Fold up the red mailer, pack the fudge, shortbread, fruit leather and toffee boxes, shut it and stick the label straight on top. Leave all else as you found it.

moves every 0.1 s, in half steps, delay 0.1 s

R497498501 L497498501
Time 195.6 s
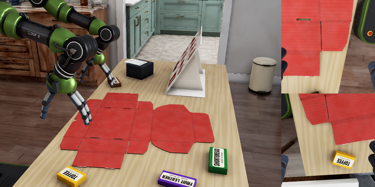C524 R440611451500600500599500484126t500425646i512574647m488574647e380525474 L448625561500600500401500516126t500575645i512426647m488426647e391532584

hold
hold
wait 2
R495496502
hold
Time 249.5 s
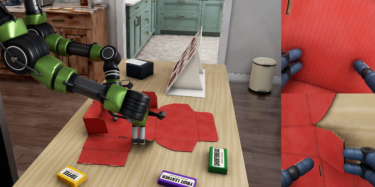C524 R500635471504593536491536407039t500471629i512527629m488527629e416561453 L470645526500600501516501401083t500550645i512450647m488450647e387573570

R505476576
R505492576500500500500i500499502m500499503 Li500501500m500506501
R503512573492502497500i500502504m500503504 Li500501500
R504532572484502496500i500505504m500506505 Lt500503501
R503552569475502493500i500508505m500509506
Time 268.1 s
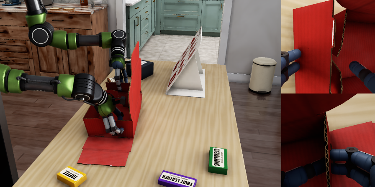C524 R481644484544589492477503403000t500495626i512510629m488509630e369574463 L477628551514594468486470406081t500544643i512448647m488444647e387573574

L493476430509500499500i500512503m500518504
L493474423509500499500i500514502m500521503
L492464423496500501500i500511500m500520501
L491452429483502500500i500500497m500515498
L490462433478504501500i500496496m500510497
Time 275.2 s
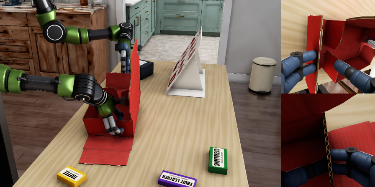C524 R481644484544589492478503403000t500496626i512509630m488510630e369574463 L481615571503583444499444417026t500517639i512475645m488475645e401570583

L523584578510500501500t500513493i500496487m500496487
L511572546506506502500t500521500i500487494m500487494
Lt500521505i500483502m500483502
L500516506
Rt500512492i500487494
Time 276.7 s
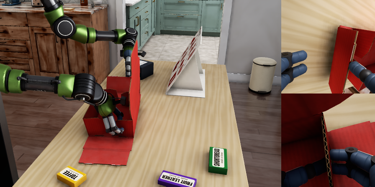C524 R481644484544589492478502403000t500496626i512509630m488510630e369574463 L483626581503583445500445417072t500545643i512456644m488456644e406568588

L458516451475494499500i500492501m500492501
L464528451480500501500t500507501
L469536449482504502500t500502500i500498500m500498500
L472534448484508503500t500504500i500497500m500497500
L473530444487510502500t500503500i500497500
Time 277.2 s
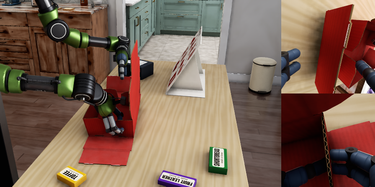C524 R481644484544589492478502403000t500496626i512509630m488510630e369574463 L476629572505574433503433426089t500554645i512448647m488447646e401570585

L477522441489512500500
L477518439491512501500i500498500m500498500
L479506441491512501500
L476494447493510502500t500502500i500498500m500498500
L473474452494506500500m500498500
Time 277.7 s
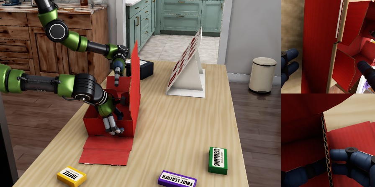C524 R481644484544589492478502403000t500496626i512509630m488510630e369574463 L471634560498568427498427432095t500557645i512445647m488445647e401571582

Rt500513491i500488495 L469458455494504500500t500503500i500497500m500497500
L470448453489502500500
L473446450485502501500
L480452442485502501500
L489462436485504501500
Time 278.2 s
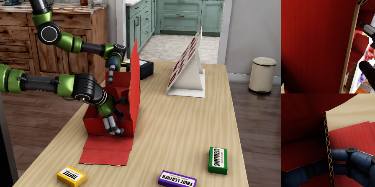C524 R481644484544589492478503403000t500496625i512510630m488510630e369574463 L466626551496564424496424436101t500559645i512441647m488441646e393572579

L492476450
Rt500511494i500486493 L496488469i500503501m500503501
Li500509502m500508502
Lt500497501i500509503m500509503
Lt500493501i500512503m500513503
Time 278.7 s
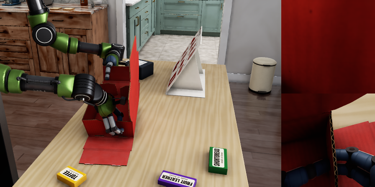C524 R481644484544589492477503403000t500497625i512510630m488510630e369574463 L464621544495561421496421439110t500560645i512432645m488432644e390573577

Lt500489501i500516503m500516503
Lt500488501i500520504m500520504
L501502492494500500500t500494500i500517503m500517503
Lt500501500i500513503m500513503
Lt500505499i500509502m500510502
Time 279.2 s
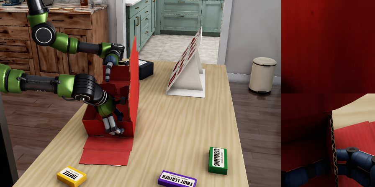C524 R481644484544589492477503403000t500497625i512511630m488510630e369574463 L464621544495561421496421439095t500547647i512435645m488435645e390573577

L502502494t500503500i500506502m500506502
L502508507t500498500i500502500m500502500
L505516521t500499500i500499500m500499500
L506524532497498501500t500501500i500497500m500497500
L507530539502496501500t500500501i500499500m500499500
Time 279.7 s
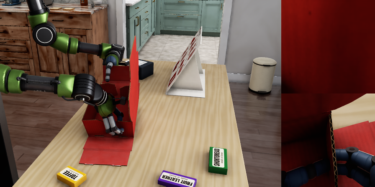C524 R481644484544590493477503403000t500497625i512510630m488510630e369574463 L464622545495560420496420440099t500549646i512433645m488434645e391573577

L507534541506494500500
L509536541509494499500t500499500
L511536540511494500500
L516534544511494500500t500505499i500510502m500510502
L519526547513494498500t500505499
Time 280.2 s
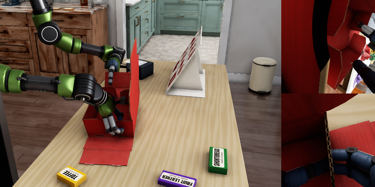C524 R481644484544590492478503403000t500496625i512510630m488510630e369574463 L466629553497562422498422438100t500549647i512433645m488432645e395572580

L522518550513494498500
L525506556515492499500i500506500m500506500
L524496553515492499500i500505500m500505500
L518494538i500501500m500501500
Lt500495500i500503501m500503501
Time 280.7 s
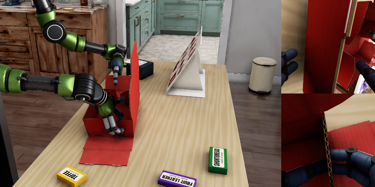C524 R481644484544590492478502403000t500496626i512510630m488510630e369574463 L471632564502569428501428431093t500554646i512445646m488445646e399571583

Lt500499500i500501500m500502500
Lt500496500i500505500m500505500
Lt500503500i500501500m500501500
hold
L498496495500502500500t500502500i500501500m500500499
Rt500512492i500487494 L493488483502506501500i500501500m500501500
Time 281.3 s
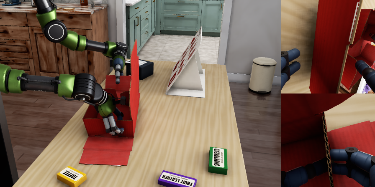C524 R481644484544590492478502403000t500496626i512510630m488510630e369574463 L472632566502571429502429429090t500554646i512447647m488447647e399571584

L491480471504510499500
L492474463504510501500
L493468459502510501500
L496460458500508500500
L497456456500508500500m500501500
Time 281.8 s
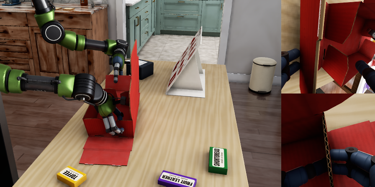C524 R481644484544590492478502403000t500496626i512509630m488510630e369574463 L471627560498572431498431428089t500554646i512447647m488447647e397572581

L496454452502506501500t500496500i500504500m500505500
L496458446t500494500i500505500m500506500
L496464441504502499500
L495470437504500499500t500501500i500501500m500501500
L496476435507500498500
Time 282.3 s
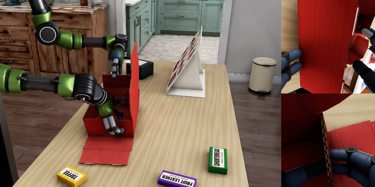C524 R481644484544589492478502403000t500496626i512509630m488510630e369574463 L470619550496574433496433426082t500549646i512450646m488450646e392573577

L495484432t500501499i500502500m500501500
L496492433504500499500m500502501
L496498435504500499500t500499500i500502501
L496504441504500499500t500496501i500505501m500505501
L495506447504500499500t500495501i500507501m500508501
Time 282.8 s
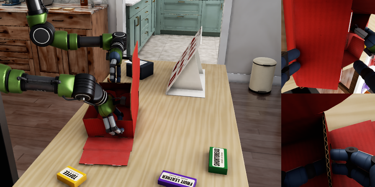C524 R481644484544589492478502403000t500496626i512510630m488510630e369574463 L470617539496577436496436423086t500550645i512447646m488447646e389573575

L496508463m500508500
hold
Li500510501
Lm500511501
hold
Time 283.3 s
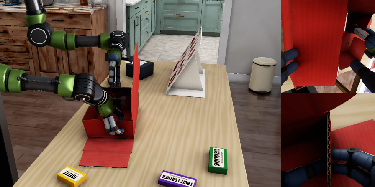C524 R481644484544589492477503403000t500496626i512511631m488510631e370574463 L469617535496580440496440420084t500545646i512444646m488444646e387573574

hold
hold
L499502508492500499500
L499498532
Ri500484492 L504488561494500500500
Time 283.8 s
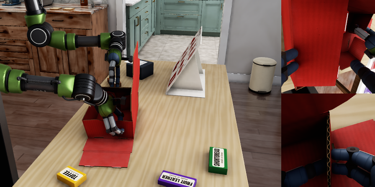C524 R481644484544589492477503403000t500496626i512511630m488510631e369574463 L469617536497580440496440420082t500545646i512446646m488446646e387573574

L511478587498500499500t500498499i500509500m500509500
L517472606503498499500t500495499i500507500m500507500
L522474616506498500500t500498497i500502499m500503498
L527484620509494499500t500497498i500502500m500503500
L533498622510490497500t500489498i500509499m500509498
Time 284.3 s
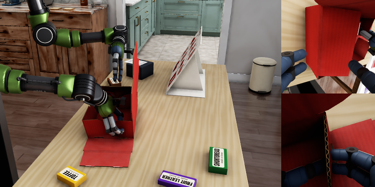C524 R481644484544589492477503403000t500496626i512510630m488510630e369574463 L473613556498580440497440420067t500542644i512457646m488458646e392573578

L535516623512486496500t500499499i500502499m500501500
L537534617512484496500t500492499i500508499m500507499
L527562597510490497500t500505497i500498496m500497496
L517582570506498500500t500499499i500501499m500501499
L507570541504504501500t500492498i500506499m500506499
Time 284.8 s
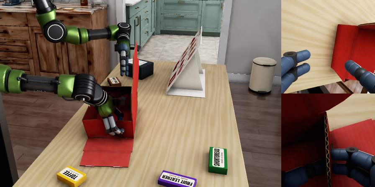C524 R481644484544589492477503403000t500496626i512510630m488510630e369574463 L479619576504583445502445417056t500537642i512463644m488463643e399571583

Lt500501500i500498500m500499500
L500516506t500497499i500502499m500502499
Lt500495498i500504498m500504498
Lt500507499i500496497m500496498
Lt500505500i500497500m500497500
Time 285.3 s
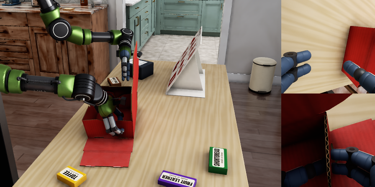C524 R481644484544589492477503403000t500496626i512510630m488510630e369574463 L479626580503584446501446416048t500532640i512466642m488467642e403569586

Lt500509500i500494499m500493499
hold
Li500498499
L497500501m500499500
hold
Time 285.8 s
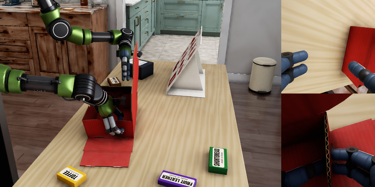C524 R481644484544589492477503403000t500496626i512510630m488510630e369574463 L479626580503584446501446416063t500540640i512461641m488460641e403569586

hold
hold
L479496469502486501500t500503503i500498503m500498503
L458492438502470501500
L439490410504458501500t500502502i500498502
L430486399504454501500
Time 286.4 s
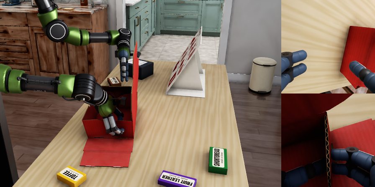C524 R481644484544589492477503403000t500496626i512511630m488510630e369574463 L477626577505585447506447416067t500543642i512458643m488458643e398571583

L429484396502454501500
L429486396501454503500
L429486396501452503500
L432490399503452503500t500504503i500496503m500496503
L443508410507458505500
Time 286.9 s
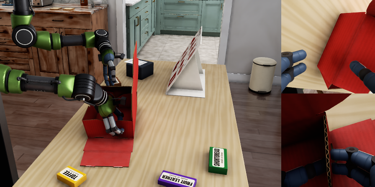C524 R481644484544589492477503403000t500496626i512510630m488510630e369574463 L463624554521586454536450421068t500543643i512458644m488458644e360572568

L458528421513464507500m500497502
L476546436517472511500
L487552447521478514500t500497499i500503499m500503499
L498546463526486518500t500494500i500504500m500504500
L506536477527492518500t500487500i500509500m500509500
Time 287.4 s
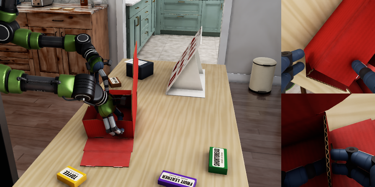C524 R481644484544589492477503403000t500496626i512510630m488510630e370574463 L456629541524591467554459427075t500547645i512454647m488454647e349569573

L512526490526496518500t500478497i500517499m500518499
L512524496522498516500t500480496m500518498
L511524500517500512500t500488497i500512498m500513499
L511524500512500508500t500495497i500513497m500509498
L510528501508500507500t500497498i500514496m500507498
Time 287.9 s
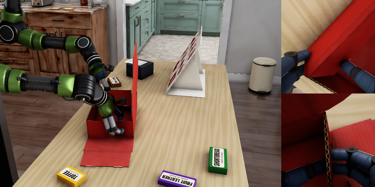C524 R481644484544589492477503403000t500496626i512510630m488510630e370574463 L457635539514598483561478424044t500527642i512464646m488467646e355571577

L510530501507500505500t500497498
L508530501t500496498i500511497m500506498
L506530500t500496497i500509497m500506498
L504528501t500495497i500507498
L504530501t500495497m500507498
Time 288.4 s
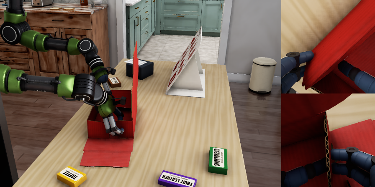C524 R481644484544589492477503403000t500496626i512510630m488510631e370574463 L458639540510599488562484423036t500524639i512470642m488470643e358572577

L503526503i500507499
L501522503t500493493i500513492m500514492
L501518504t500489484i500517484m500517483
L501518504t500492487i500513486m500514486
L501512504498500499500i500512490
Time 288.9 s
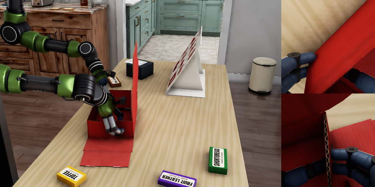C524 R481644484544589492477503403000t500496626i512510630m488510631e370574463 L457643541510599488562485423028t500520633i512474637m488474637e358572577

L499506502t500494496i500509495m500509495
L497504503500500500500t500501502i500502499m500502499
L496506505t500497500i500505498m500505498
L494508506501500503500t500491496i500509496m500510496
L493510508500500506500t500484490i500514493m500514493
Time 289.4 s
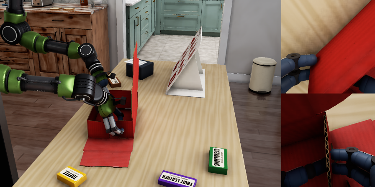C524 R481644484544589492477503403000t500496626i512510630m488510630e370574463 L457644541510599488561484423027t500520628i512476631m488476632e358572577

L490510509494500511500t500483490
L490508509487500512500m500513495
L491506507482500515500i500511496m500511496
L493504508482502515500
L494504506485502512500i500509498
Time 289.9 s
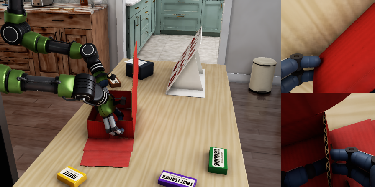C524 R481644484544589492477503403000t500496626i512510630m488510630e369574463 L455645543504599484562485423018t500517627i512481628m488481629e359572576

hold
hold
hold
Lt500486491i500507499m500507496
hold
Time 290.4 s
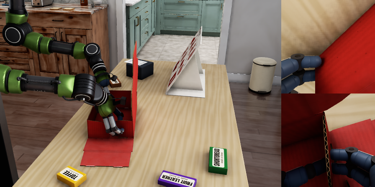C524 R481644484544590492478503403000t500496626i512510630m488510630e369574463 L455645543499598479562484423017t500517627i512482628m488483630e361572574

hold
Lt500484490i500508499m500509496
hold
hold
hold
